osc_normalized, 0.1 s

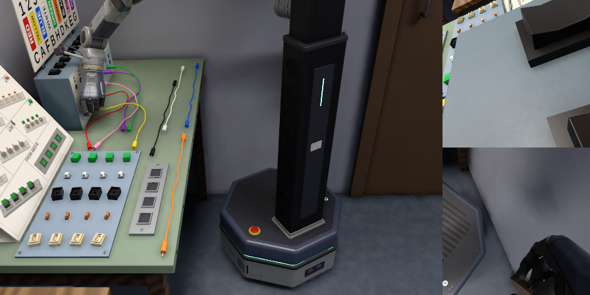R 71 -242 694, -50 0 -87, 87 0 -50, 9, tips 18 30 107, 18 65 108, 6 43 74, -10 40 66, -21 39 60. L 180 666 828, 19 16 -97, 94 -32 14, 0, tips 14 -36 105, 19 -56 108, 6 -45 62, -10 -43 56, -22 -42 51. Base. Camera -1093 827 1531, 73 -37 -58, -47 -88 -4

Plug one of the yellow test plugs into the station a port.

[0.000, 0.000, 0.000, 0.000, 0.000, 0.000, 0.81, 0.000, 0.000, 0.000, 0.000, 0.000, 0.000, 0.000, 0.000, 0.000, 0.000, 0.000, 0.000, 0.000, 0.000, 0.000, 0.000, 0.000, 0.000, 0.000, 0.000, 0.000, 0.99, 0.000, 0.000, 0.000, 0.000, 0.000, 0.000, 0.000, 0.000, 0.000, 0.000, 0.000, 0.000, 0.000, 0.000, 0.000, 0.000, 0.000, 0.000]
